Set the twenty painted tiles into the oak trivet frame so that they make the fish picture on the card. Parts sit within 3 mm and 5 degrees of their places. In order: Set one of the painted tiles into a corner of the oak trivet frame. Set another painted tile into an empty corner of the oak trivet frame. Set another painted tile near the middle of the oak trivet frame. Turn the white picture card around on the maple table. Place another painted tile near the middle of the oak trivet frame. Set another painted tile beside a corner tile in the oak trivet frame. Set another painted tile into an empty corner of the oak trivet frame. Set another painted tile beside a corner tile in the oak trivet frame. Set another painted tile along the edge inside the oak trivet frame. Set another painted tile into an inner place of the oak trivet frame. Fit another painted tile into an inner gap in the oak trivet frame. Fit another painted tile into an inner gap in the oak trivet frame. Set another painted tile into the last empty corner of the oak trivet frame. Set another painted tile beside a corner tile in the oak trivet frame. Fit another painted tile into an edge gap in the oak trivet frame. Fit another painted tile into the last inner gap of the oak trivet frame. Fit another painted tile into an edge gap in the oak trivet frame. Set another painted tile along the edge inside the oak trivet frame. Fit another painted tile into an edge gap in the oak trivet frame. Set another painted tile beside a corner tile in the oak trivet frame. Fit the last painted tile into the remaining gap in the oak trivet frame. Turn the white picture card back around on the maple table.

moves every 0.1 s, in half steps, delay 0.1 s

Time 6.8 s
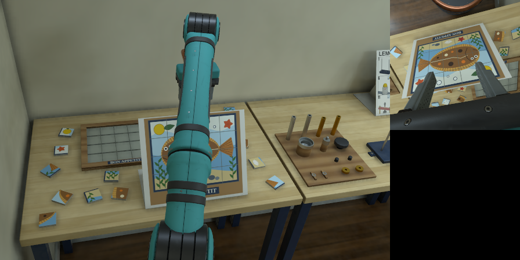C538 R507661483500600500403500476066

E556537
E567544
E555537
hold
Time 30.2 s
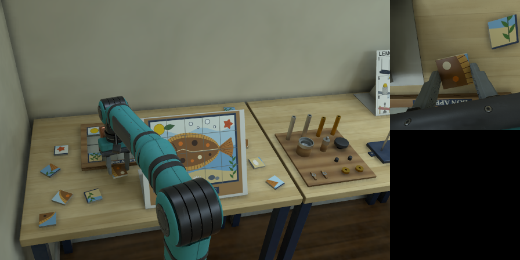C538 R446742498505599487412498452050

R494498605506408499500
R495498605504408496500
R495498605502408493500
R494498604501410493500
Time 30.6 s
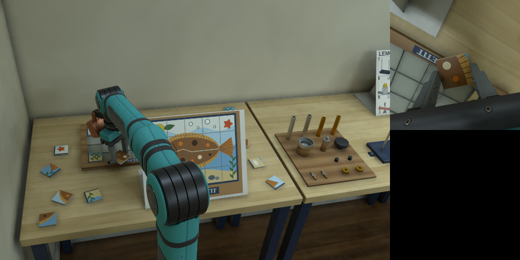C538 R445742517511599494451500413050

R495502601499412492500
R496514587498420492500
R497526571499432492500
R497530544500454494500
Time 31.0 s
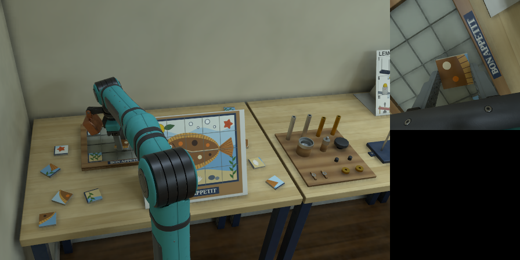C538 R444742534516599501502501400050

R499524524500474496500
hold
R502502500500496500500
hold
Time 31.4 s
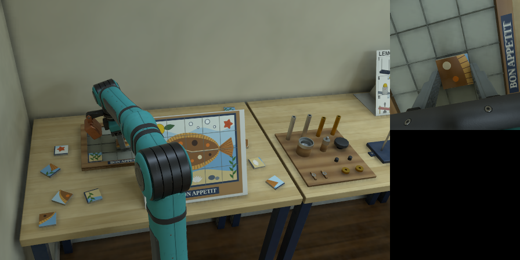C538 R443747540519598504523500403050

hold
hold
R502502499
R502506499
R502510499
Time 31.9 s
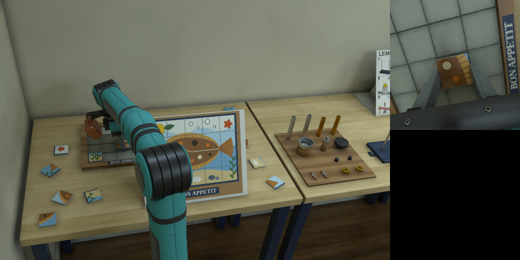C538 R443748541519598504523500403050

R502508499
R500506498
R500504498500500500511
hold
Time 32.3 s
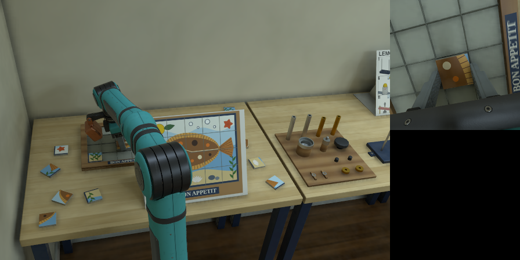C538 R443749541519598504523500403052

hold
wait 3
R502490499
R503478497500502500489
R507452496502506500500
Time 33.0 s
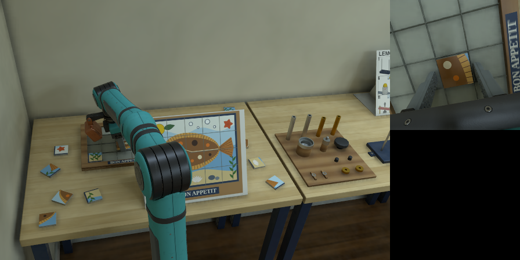C538 R443749541519598504523500403061

R514426495503514503500
R530402493505534505500
R550390486509554506500
R568384482511572508500
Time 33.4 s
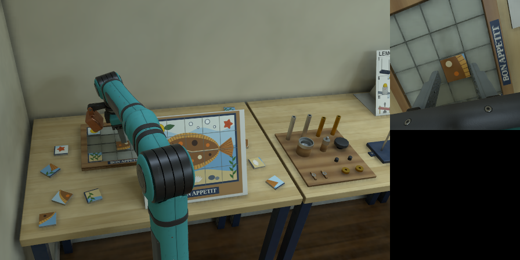C538 R446737540517598504511502401050

R580384477512582507500
R585382476512586507500
R587384476512588508500
R589382476511588509500
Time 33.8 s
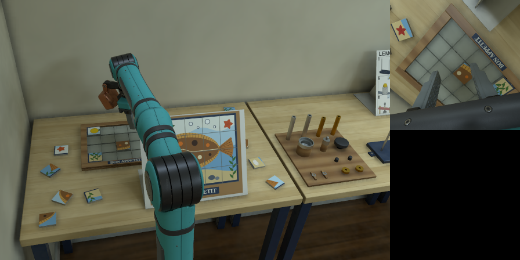C538 R459717536514599503463508407050

R588384476511588508500
R587384476510588508500
R587384475508590506500
R588392476508590507500
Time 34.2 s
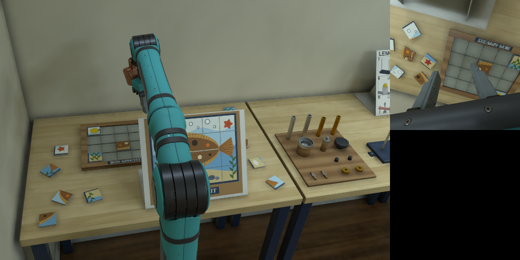C538 R475697532510599503421510440050

R587406476506590506500
R587434475506588505500
R587460477505588506500
R587482476505588505500
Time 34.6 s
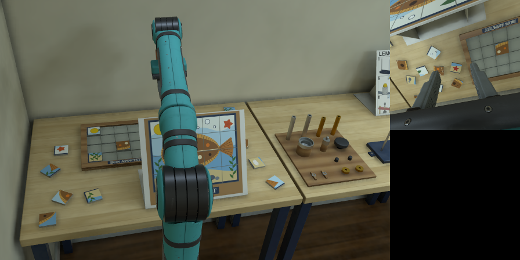C538 R490682528507600502401507490050

R587492477504588506500
R586498475503590506500
R586498473501590506500
R585498475502590506500
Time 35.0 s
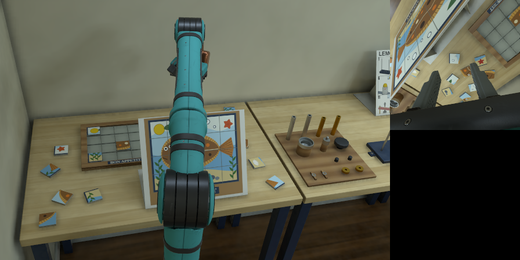C538 R505681525503600501410503543050

R581498477500586504500
R572498478500578503500
R558500482500566503500
R538498487499544502500
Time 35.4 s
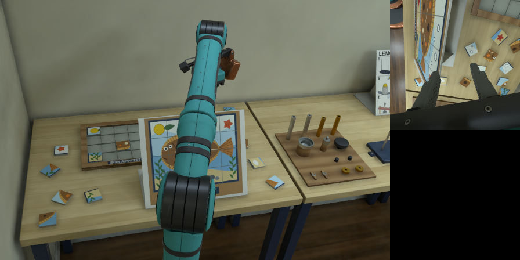C538 R518681521500600500442500581050

R520498491500524500500
R506498497500510500500
hold
hold
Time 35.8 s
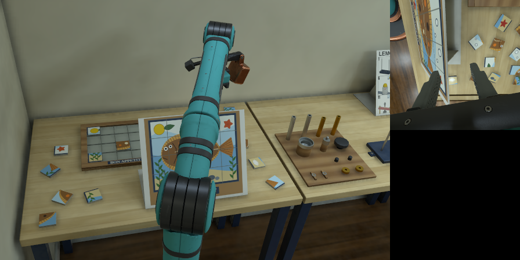C538 R522681520499600500455500590050

hold
hold
hold
R497498496
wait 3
R501500498497500496500
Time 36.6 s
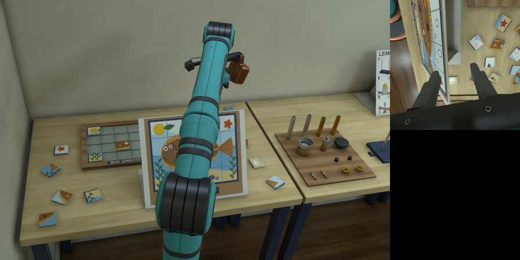C538 R522681520500600500456500590050

R502504496496502491500
R505514494489502481500
R509524491483504471500
R512532490476506462500
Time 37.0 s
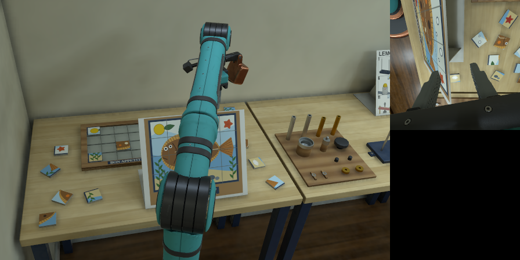C538 R523683519506600496457506590050

R513538491474508457500
R517538486473508454500
R522538484472508455500
R529534477474508457500
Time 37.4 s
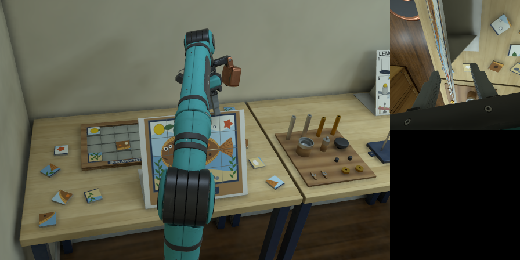C538 R525690518530593480465530589050

R530532477476506461500
R526524479481504468500
R517516486487502479500
R508506492493502490500
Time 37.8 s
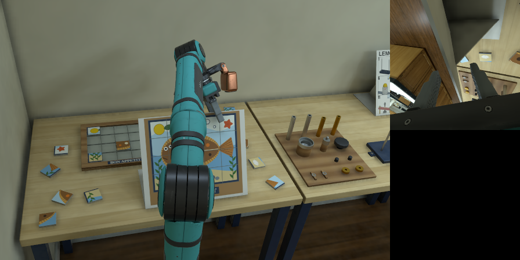C538 R530695514549581467477548585050

hold
hold
hold
R499498498502500500460
